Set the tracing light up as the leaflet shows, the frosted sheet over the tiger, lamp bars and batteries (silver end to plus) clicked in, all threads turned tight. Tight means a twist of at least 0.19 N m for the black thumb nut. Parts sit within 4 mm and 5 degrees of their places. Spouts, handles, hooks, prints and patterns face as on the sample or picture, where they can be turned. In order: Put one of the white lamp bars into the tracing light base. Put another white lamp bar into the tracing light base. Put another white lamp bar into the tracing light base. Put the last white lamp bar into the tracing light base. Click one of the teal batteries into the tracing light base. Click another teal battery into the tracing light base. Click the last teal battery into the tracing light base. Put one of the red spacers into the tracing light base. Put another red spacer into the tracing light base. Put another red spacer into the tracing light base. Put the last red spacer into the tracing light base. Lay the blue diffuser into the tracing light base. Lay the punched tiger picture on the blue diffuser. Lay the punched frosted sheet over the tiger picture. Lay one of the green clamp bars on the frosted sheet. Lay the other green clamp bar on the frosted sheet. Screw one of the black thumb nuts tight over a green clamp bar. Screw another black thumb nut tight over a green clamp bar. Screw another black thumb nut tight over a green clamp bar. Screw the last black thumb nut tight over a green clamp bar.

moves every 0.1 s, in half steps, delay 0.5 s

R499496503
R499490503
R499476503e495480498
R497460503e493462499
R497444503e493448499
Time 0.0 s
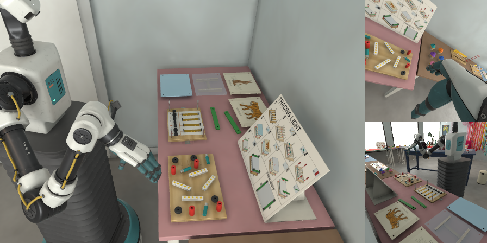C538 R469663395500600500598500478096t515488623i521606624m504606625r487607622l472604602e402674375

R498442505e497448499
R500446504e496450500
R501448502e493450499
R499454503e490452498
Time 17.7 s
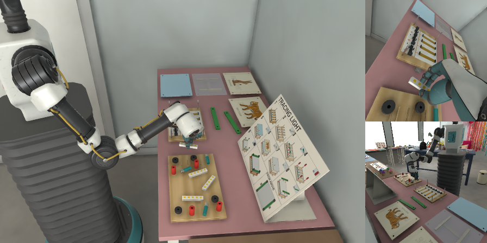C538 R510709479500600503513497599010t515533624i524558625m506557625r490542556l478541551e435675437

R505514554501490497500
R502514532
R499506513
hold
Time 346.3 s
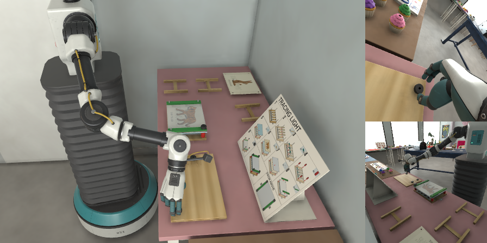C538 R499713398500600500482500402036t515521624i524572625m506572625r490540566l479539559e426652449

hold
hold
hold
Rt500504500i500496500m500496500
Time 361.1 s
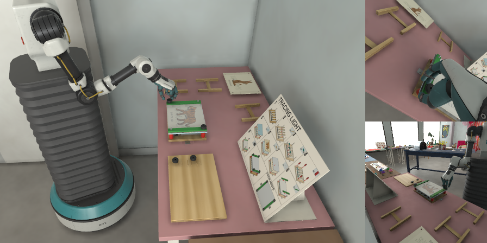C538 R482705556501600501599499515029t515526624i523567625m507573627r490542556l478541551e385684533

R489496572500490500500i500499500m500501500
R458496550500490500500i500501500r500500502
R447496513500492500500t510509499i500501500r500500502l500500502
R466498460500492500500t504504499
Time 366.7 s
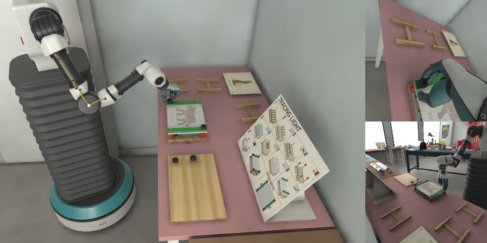C538 R488706549500600500559500581028t516526625i524570626m506568625r490540566l479539559e402677506

R476496458500490500500t506509499
R523498445500490500500t501502500
R556500464500490500500
R567502494498492501500m498491498
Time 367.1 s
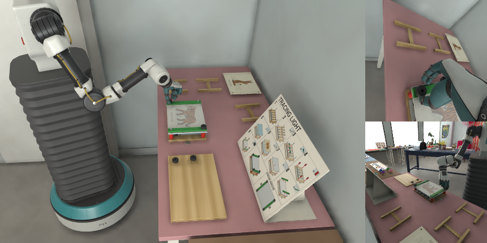C538 R484706557500600500554500584032t511520625i524567625m506567625r490540566l479539559e400679514

R542500524498492501500m499492498
R496498549500492500500i499495499m500498500
R454496545499492498500i500499500
R430496525499490498500m500501501
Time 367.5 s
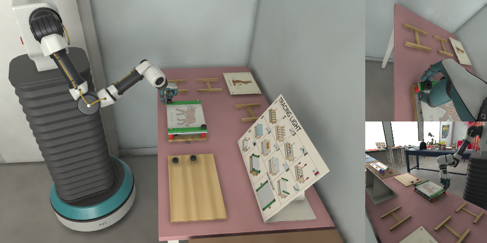C538 R484705551500600501548499588031t516527625i525572626m507573627r490540566l479539559e402676504

R439496495500490500500m500501500
R475496465500490500500t508508499
R521498450500492500500t502503500
R556500462501492502500t500501500
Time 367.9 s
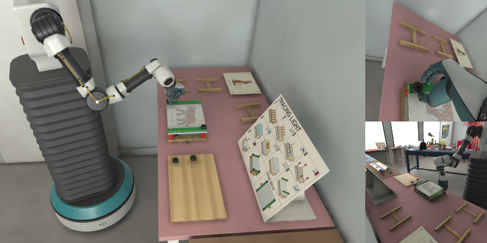C538 R488706555500600500543500590030t508522625i524567625m506566625r490540566l479539559e405676512

R563500489500492500500t499499500
R545500525498492501500m499491498
R500500548498490501500i498494499m500498500
R455494549500490500500
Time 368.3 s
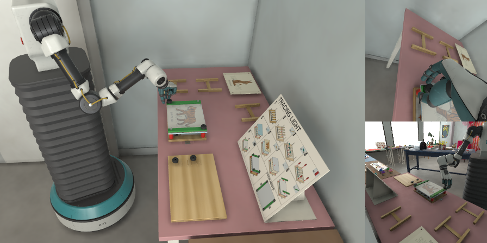C538 R481705552501600500536499593028t516527624i524567626m507573627r490540566l479539559e402676504

R432494519499490498500m500501500
R435496484502492499500t506505500i500501500
R470496463500492500500t508510499
R520498455500490500500t502504500
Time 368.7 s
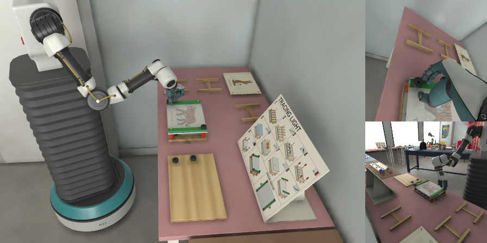C538 R490706554499600500531500595026t515526624i524567626m506566625r490540566l479539559e410674511

R557498474500490500500t500501500
R572500501500492500500t499499500
R549500525498492501500m499490498
R505498543498492501500i499494499m500497499
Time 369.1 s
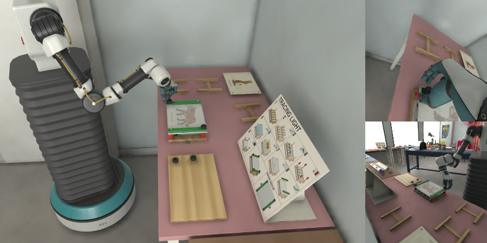C538 R479706553500600500525500597026t515526624i523567626m506567625r490540566l479539559e403676505

R458496539499490498500
R428494519499490498500i500499500m500501500
R435496488500490500500t505503500
R462496461501492502500t514506501
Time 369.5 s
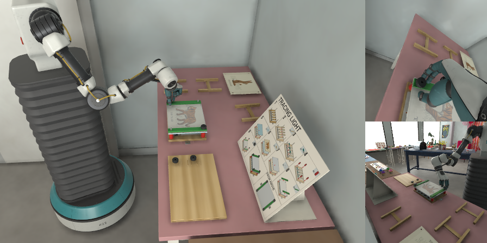C538 R490706552500600501518499598026t515527624i524569626m506567625r490540566l479539559e413671510

R514496455500492500500t508506500
R557498470500492500500t502502500
R557498496500494500500t499500500
R520498518m498490498
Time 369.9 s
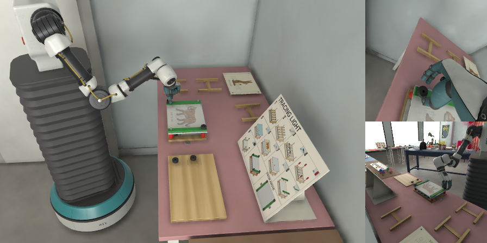C538 R483706556501600500512500599032t504519624i524567626m506567625r490540566l479539559e409674512

R496498521i497495499m499492498
R485498515i498495499m500498500
R490496506
Ri500500499m500502501
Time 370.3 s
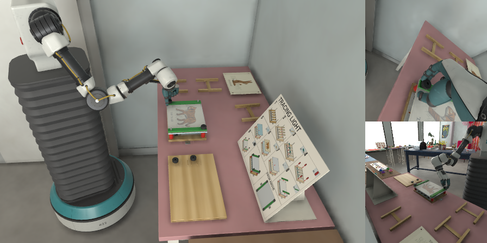C538 R485706551499600501505499600030t516527625i526572626m507573626r490540566l479539559e413671508

Ri501501500m500501500
hold
hold
Rt500506500i500495500m500495500
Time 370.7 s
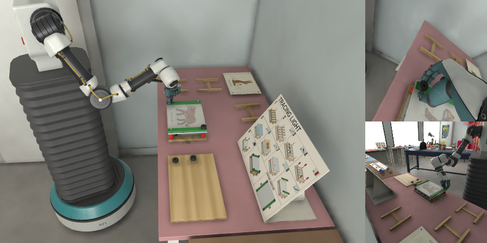C538 R485706553500600500506500600025t515527625i523567625m506566625r490540566l479539559e411672509

hold
Rt500503500i500495500m500495500
Rt500503499i500499500m500499500
Rt500513496i499495498m500495497r500500499l500501499
Rt502522493i498491497m500491496r500500497l500500498
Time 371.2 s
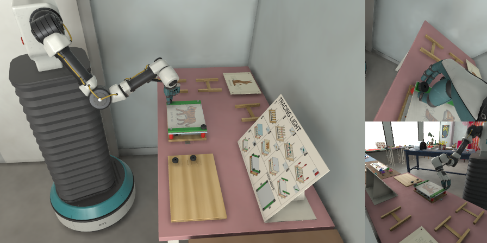C538 R485706553500600500506500600026t515526625i524567625m506567625r490540566l479539559e411672509

Rt502528490i498488496m499488495l501500497
Rr500500497l501500497
R497496503500508500500i498488496r500500497
R500496504500524500500m500488495r500500497l500500498
R500498504500536500500r500500497l500500498
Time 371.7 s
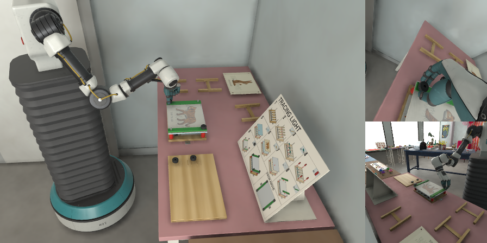C538 R485706553500600500506500600019t515530625i524563625m506563625r490540565l479539559e411672509

R499496503500542500500
R499496503500544500500r500501497l500501498
R501498502499546498500
R501496502499546498500t507526490r500501498l500501498
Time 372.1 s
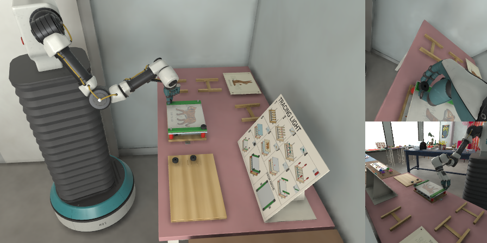C538 R485706553500600500512500599017t515530625i524563625m505563625r490540561l479539555e410673509

R500496500500544500500
R500496500500544500500t510526490i498491497m500487494r500501498l500501499
R500496500500546500500
R500496500499546498500t512525491m499486494l500501499
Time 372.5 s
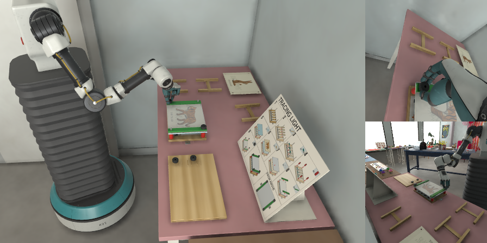C538 R485706553499600500536500593017t511531624i524561625m506563625r490541559l479540553e406675508

R500496500497546499500
R500496500497544499500
R500496500498544501500t513525491i497490497r499501500
R500496500500546500500
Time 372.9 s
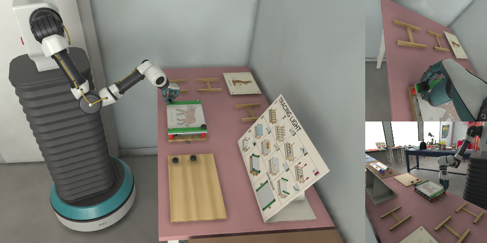C538 R484706553500600501562500579016t510532624i524561625m507564625r490542557l478541552e399679510

R500496500500546500500t514525490i497490496m500485493
R500498500497546499500
R499498498498544501500t515525490
R499496498498546501500
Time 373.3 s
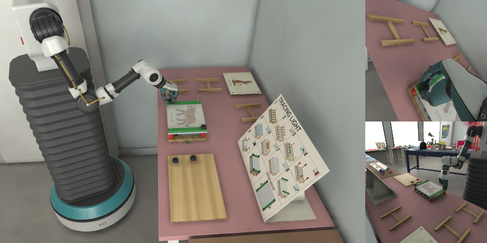C538 R484706553500600501584500554016t510532624i524561625m506564625r490542556l478542551e393682518

R499496498498546501500
R499496498497538499500
Rt516525490
R499496498498508501500
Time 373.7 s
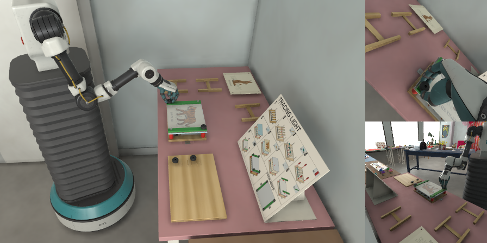C538 R484706553500600501596500527016t510532624i524561625m507565625r490543556l478542551e389684526

hold
hold
R499498498500490500500t512520493i498492497m499488495
R499498498500476500500t504507498i499497499m499496498
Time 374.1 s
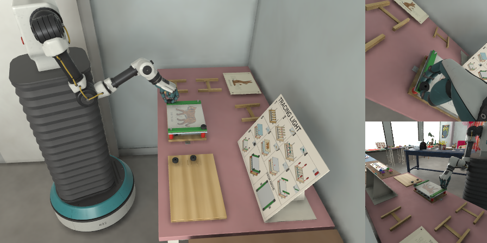C538 R485706554501600501600499505016t511532624i524561625m507565625r490543556l478542551e387684533

R499498498500450500500t499499500i500501500m500501500
R498498501498430501500t498497500i500503500m500504500
R498498501500418500500t498496500i500505500m501505500
R499498503500414500500
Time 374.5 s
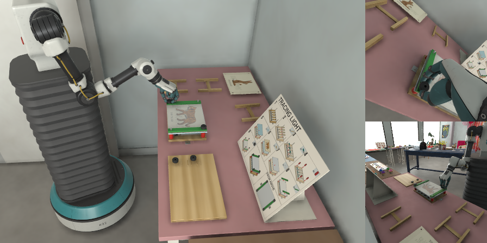C538 R485706553500600501600500506017t514531624i524562625m507564625r490543556l478542551e388684533

R499496503500412500500i500502500m500501500
R497496503500414500500t501498500r500499504l500499501
R497496503502428499500t502499500l501498505
R497498503502450499500i499501500r500498507l500499504
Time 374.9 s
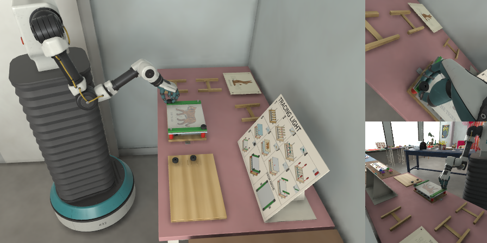C538 R485706553500600500589500546024t513528624i524565625m507568625r490543556l478542551e392683521

R497496503502474499500l501499503
Rt501500500r500501503l500500502
Rr500500502
Rr500500502l500500502
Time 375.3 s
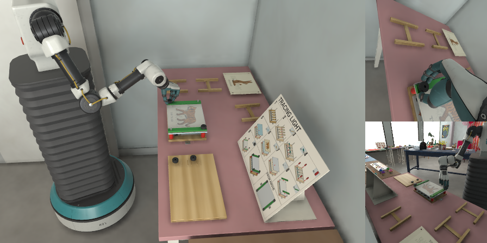C538 R485706553500600500553500585027t513525624i524567625m507569625r490542559l478540552e401678510

R498498501
Rl501500502
Rr500499501
R498498501
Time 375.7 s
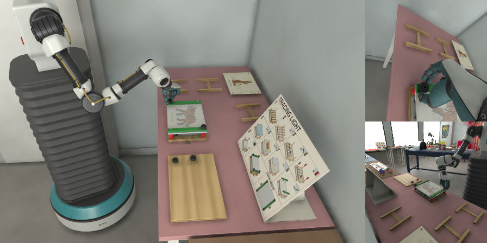C538 R485706554501600500543499590028t515525624i523568625m507569625r490541565l478540557e403677508

Rl500500501
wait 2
Rt500505500i500497500m499495500
hold
Rm500495500
Rt500499500i500497501m500495500
Ri500497501m500499500
Ri500496501
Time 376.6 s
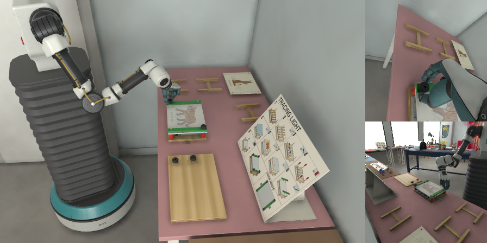C538 R485706553500600501543499590027t515526624i523568625m507568625r490540566l478540559e403677508

Ri500494500
Ri500493500
Rt501507499i500496499m500497499
Rt501515496i499493497m500493497r500501498l501500498
R497500499498498501500t502524493i498489495m500489496r500500497
